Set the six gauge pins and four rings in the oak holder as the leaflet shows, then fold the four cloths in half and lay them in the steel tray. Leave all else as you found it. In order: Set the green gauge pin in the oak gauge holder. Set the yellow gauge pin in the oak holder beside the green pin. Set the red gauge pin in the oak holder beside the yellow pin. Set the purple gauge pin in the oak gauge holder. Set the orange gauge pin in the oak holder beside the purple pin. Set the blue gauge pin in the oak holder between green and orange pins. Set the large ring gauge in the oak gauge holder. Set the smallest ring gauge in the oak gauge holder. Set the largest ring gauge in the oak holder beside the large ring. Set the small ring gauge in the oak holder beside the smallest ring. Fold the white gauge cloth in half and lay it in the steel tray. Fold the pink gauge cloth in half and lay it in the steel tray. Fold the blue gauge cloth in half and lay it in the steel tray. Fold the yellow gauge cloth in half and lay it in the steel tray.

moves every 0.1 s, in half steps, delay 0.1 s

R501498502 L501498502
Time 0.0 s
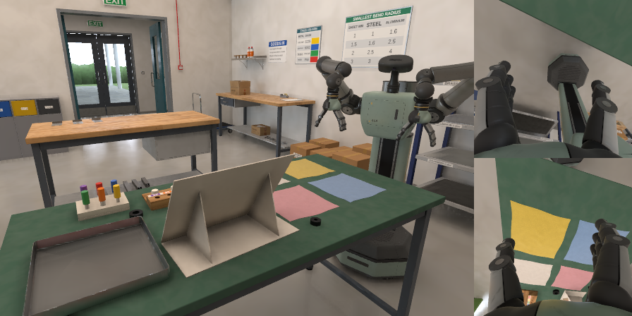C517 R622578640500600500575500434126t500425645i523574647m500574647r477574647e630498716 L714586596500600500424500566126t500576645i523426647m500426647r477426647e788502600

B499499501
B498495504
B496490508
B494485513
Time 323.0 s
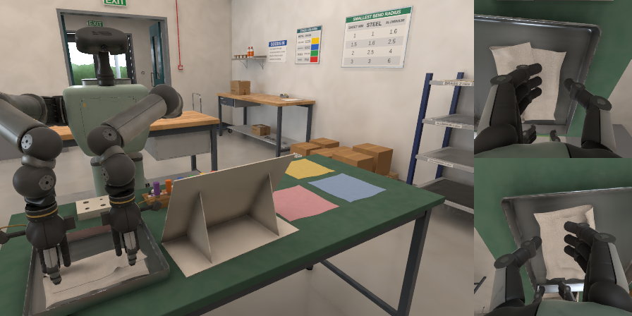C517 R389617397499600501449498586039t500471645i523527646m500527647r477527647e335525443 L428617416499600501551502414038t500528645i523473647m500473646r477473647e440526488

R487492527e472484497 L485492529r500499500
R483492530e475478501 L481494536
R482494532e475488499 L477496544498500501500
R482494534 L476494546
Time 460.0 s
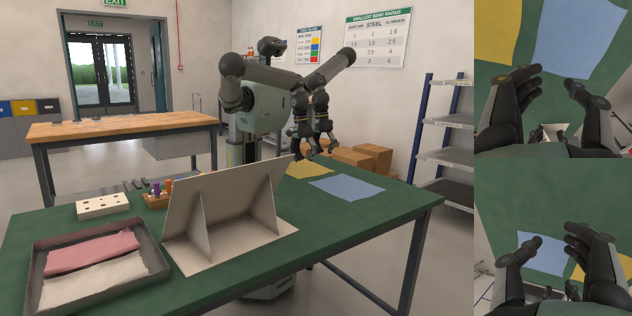C517 R570593547512598488431518570035t500473645i523526647m500526647r477526647e493500538 L599593577513598488569483429035t500527645i523474647m500474647r477474647e633490638

R529508498502504501500 L532510495502504501500
R538512496502506501500 L545514490502504501500
R546516493503506503500 L554516485503506503500
R554518491505506503500 L562518485505508503500
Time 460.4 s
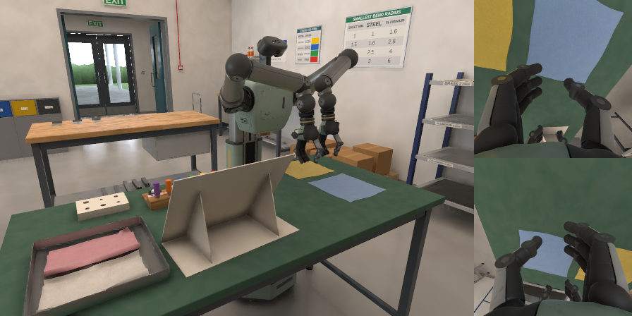C517 R578596546510599489433515573035t500473645i523526647m500526647r477526647e503502538 L609596575510599490567485427035t500527645i523474647m500474647r477474647e637494639

R560520492505508503500 L568520483505508503500
R561522489505508503500 L572524482503508503500
R561526489505508505500 L573526480503508503500
R561526489505508505500 L571526480505508505500e507522490
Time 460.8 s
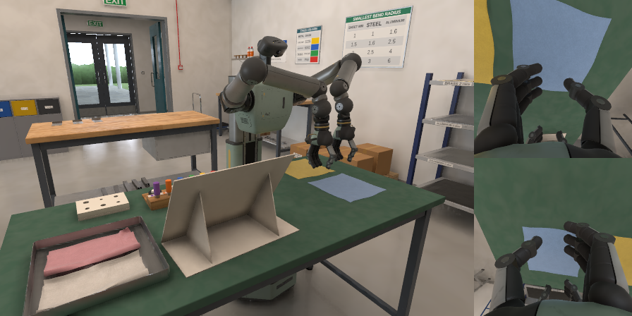C517 R590601543507599493437510577035t500473645i523526647m500526647r477526647e514505539 L622601571507599492563489423035t500527645i523474647m500474647r477474647e641497640

R559526490505508503500 L569524481505508505500
R553526489504508501500 L563524480503508503500e508534485
R545526490502506501500 L551524484502506501500e512544482
R539524491503506503500 L544524486502504501500e507540479
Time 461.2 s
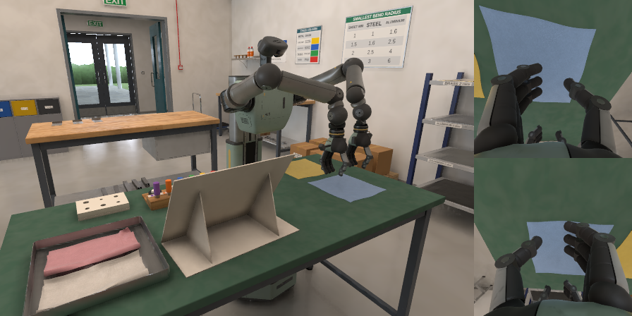C517 R602607540504600496442505581035t500473645i523526647m500526647r477526647e528510542 L637607566503600496558495419035t500527645i523474647m500474647r477474647e643503638

R533524493503504503500 L536524488502504501500e502538479
R527528492502504501500 L532526489502504501500e502544477
R525528493502504501500 L528530488502504501500
R525532491502504501500 L528532488504504501500
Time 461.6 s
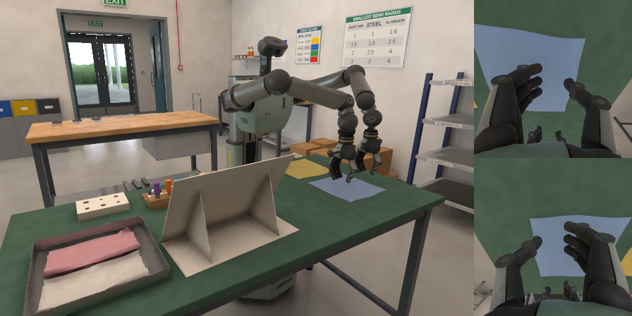C517 R610613538501600499444502583035t500473645i523526647m500526647r477526647e538515545 L646613563501600499556498417035t500527645i523474647m500474647r477474647e645511635

R523534492504504501500 L528534488504504501500e490542472
R521534492504504501500 L526532489503504503500e495552474
R521532494503504503500 L524532489503504503500
R519530495 L523530492502504501500
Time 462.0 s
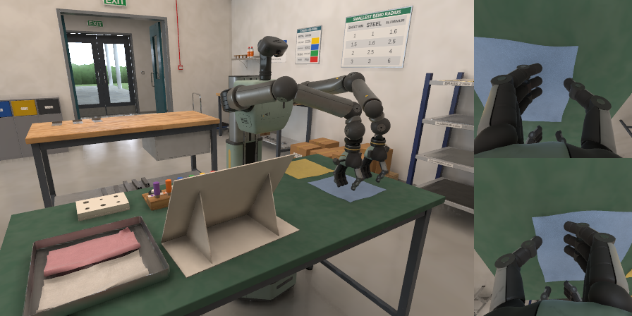C517 R615621536499600502447498585035t500473645i523526647m500526647r477526647e545522548 L652621560499600502553502415035t500527645i523474647m500474647r477474647e644520630

R515526496502502501500 L517524493e488538479
R512522497 L511522495502502499500e488540480
R508514498500502500500 L508514498
R502508499500502500500 L504508499
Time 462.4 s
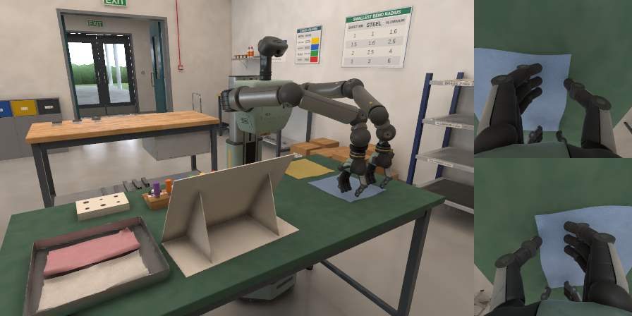C517 R619627535498600504448496585035t500473645i523526647m500526647r477526647e552528553 L656627558498600504551504414035t500527645i523474647m500474647r477474647e642527626

R498502501 L502502499500500500500
hold
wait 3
L497498503
R494498502
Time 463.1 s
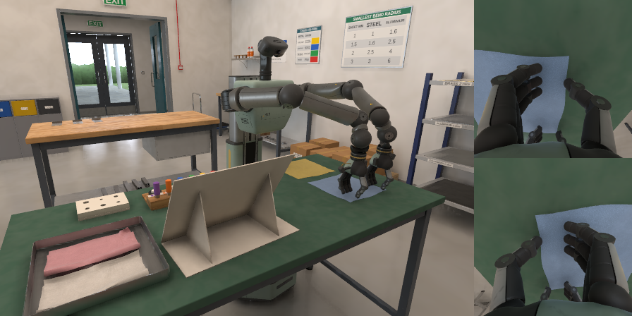C517 R619628535498600504449496586035t500473645i523526647m500526647r477526647e553529554 L656627558498600504551504414035t500527645i523474647m500474647r477474647e641529624

L497498503
R496498501
hold
hold
R498502501 L498502501
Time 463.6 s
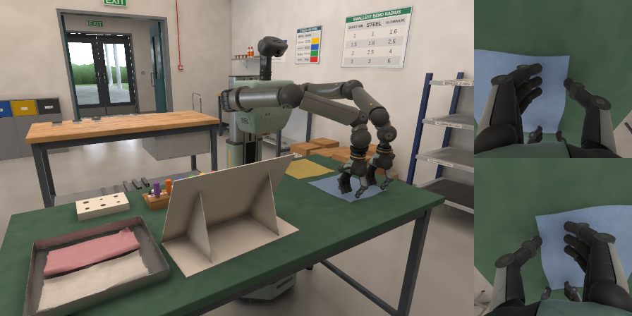C517 R619627535498600504449496586035t500473645i523526647m500526647r477526647e552529553 L656627558498600504551504414035t500527645i523474647m500474647r477474647e641529625

R498504501 L500504500
R496508499 L500506500
R496508499 L498506501
R496510501 L497508503
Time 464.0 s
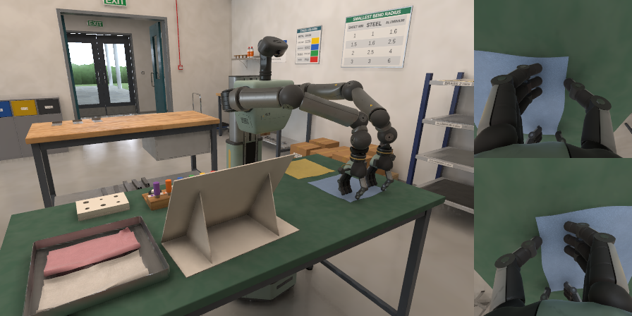C517 R619629534498600504449496586035t500473645i523526647m500526647r477526647e553530554 L657629558498600504551504414035t500527645i523474647m500474647r477474647e640530624

R496510501 L499508502
R496508501 L499506502
R496504501 L499504502
Rt500499500 Lt500501500
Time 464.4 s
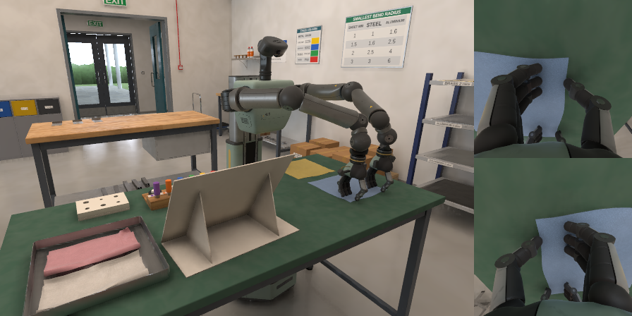C517 R619631534498600503449496586035t500473645i523526647m500526647r477526647e553531553 L657630557498600504551504414035t500527645i523474647m500474647r477474647e640531624

hold
Lt500502500
Rt500498500 L497504505
hold
Lt500502501
Rt500500501i500499500m500499500r500499500 Lt500500501i500501500m500501500r500501500
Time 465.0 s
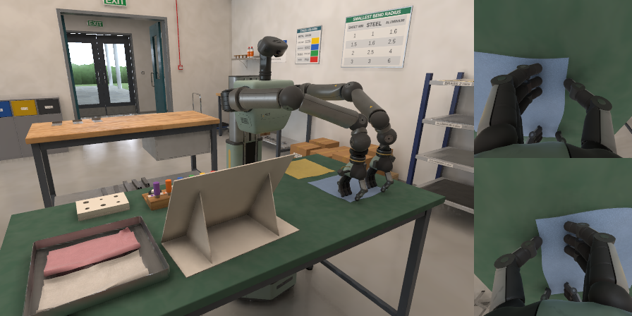C517 R619631534498600503449496586035t500473644i523526647m500526647r477526647e553532553 L657630557498600503551504414035t500527644i523474647m500474647r477475647e640531624

R497504503t500503499i500498499m500497499r500498499 Lt500498500i500502500r500502500
Rt500508498i500495499m500495499r500495499 Lt500494499i500504499m500504499r500504499
R495506504502500501500t500515496i500492498m500491498r500491498 L497506505502500501500t500488496i500507498m500507498r500507498
Rt500521493i500489497m500489497r500489497 Lt500486496i500508498m500508498r500508498
R493504506503500503500t500520493i500489497m500489497r500489497 L494504508503500503500t500481494i500510498m500509498r500510498
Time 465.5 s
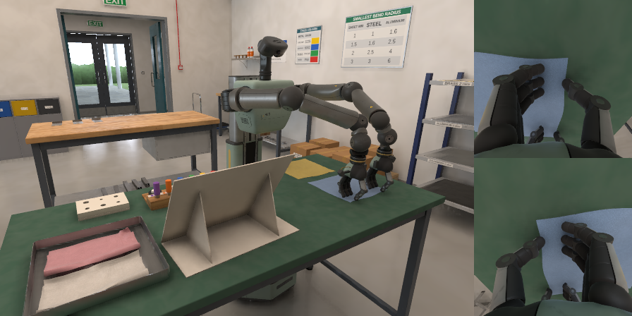C517 R619631534498600504449496586021t500481642i523521645m500519645r477520645e553532553 L657631557498600504551504414025t500522643i523479646m500479645r477480646e640531624

R495502505502500501500t500512495i500490498 Lt500485495i500509498m500508498r500509498
R497502505502500501500t500503500i500494500m500496500r500496500 L497502503504500501500t500490497m500507499
R496500501502500501500t500498503i500497501m500499501r500499501 L497502503t500498501i500504500m500503500r500503500
R496500501502500501500t500495504i500500501m500501501r500502502 L497500503502500501500t500504503i500501501m500500501r500500501
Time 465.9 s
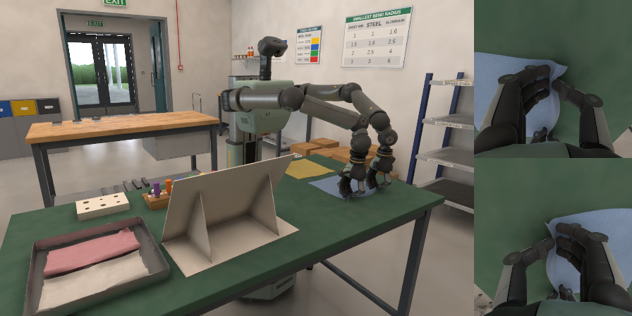C517 R618632535496600506449493586000t500494638i523513644m500512644r477511643e554533554 L656631558497600506551507414001t500506638i523487644m500488644r477489644e639532622

R497502503502500501500t500491505i500502502m500504502r500504502 L497500505t500505503m500499501
Rt500489504i500505502m500506502r500506502 L497502505502500501500t500506503i500499501m500498501r500498501
R495502504502500499500t500491504i500504502m500505502r500504502 Lt500507503i500497502m500497502r500496502
R495504504t500491504i500504502m500504502r500503502 Lt500508503i500495502m500496502r500495502
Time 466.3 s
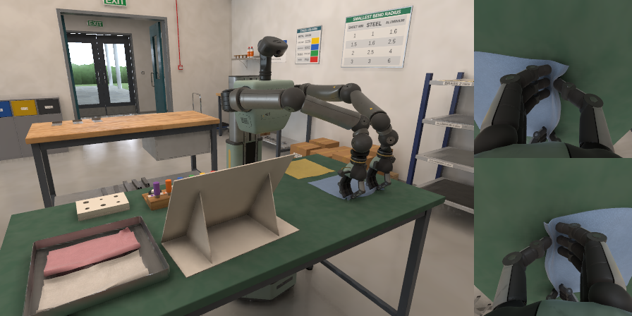C517 R618631535495600507449491586008t500488642i523514645m500514645r477515645e555533555 L656631558496600508551509415005t500510641i523488644m500487644r477489644e638533621

Rt500491504i500504502 Lt500508504i500495502m500496502r500495502
Rt500490504i500503502m500500501 Lt500509504i500495502m500496502r500495502
Rt500489504i500503502 Lt500510504i500496502r500495502
Rt500488505 Lt500511505i500496502
